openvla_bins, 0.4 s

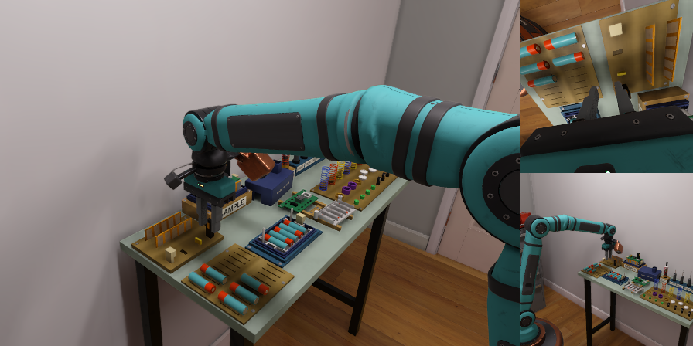R -113 112 848, -5 89 45, -79 -31 53, 30. Camera 1348, 6 -89 -45

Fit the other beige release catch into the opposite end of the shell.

83 148 112 128 128 128 70
